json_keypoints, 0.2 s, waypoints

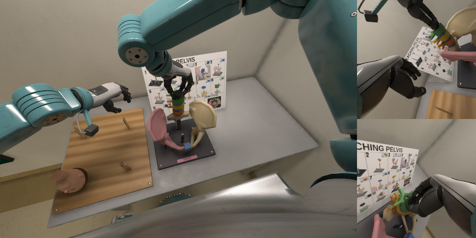R 467 -102 262, 0 0 -100, 30 -95 0, 22, tips 14 28 124, 23 65 125, 4 66 125. L 500 100 220, 31 -11 -95, -66 69 -29, 32, tips 15 -23 125, 23 -70 126, 7 -70 125. Base. Head -15 55. Camera 143 -18 576, 55 -15 -82, -26 -97 0
{"right": {"points": [467.0, -101.7, 381.9, 460.8, -81.7, 261.8, 473.4, -122.1, 261.9], "thumb": [13.6, 28.0, 124.0], "index": [22.7, 64.7, 125.0], "middle": [4.2, 65.9, 124.8]}, "left": {"points": [463.4, 112.9, 333.2, 482.9, 118.0, 212.1, 517.2, 82.3, 227.2], "thumb": [14.8, -23.4, 124.6], "index": [23.5, -70.4, 125.8], "middle": [6.5, -70.0, 125.2]}, "base": [0.0, 0.0, 0.000], "head": [-0.260, 0.962]}

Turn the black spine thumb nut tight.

{"right": {"points": [465.7, -102.1, 382.0, 461.6, -89.4, 262.0, 469.4, -115.7, 262.1], "thumb": [26.6, 59.0, 112.0], "index": [20.7, 48.7, 120.0], "middle": [5.2, 50.9, 118.8]}, "left": {"points": [462.8, 112.8, 333.4, 481.5, 118.8, 211.9, 517.5, 81.3, 227.7], "thumb": [14.8, -21.4, 124.6], "index": [23.5, -72.4, 125.8], "middle": [6.5, -72.0, 125.2]}, "base": [-0.2, 0.1, 0.000]}
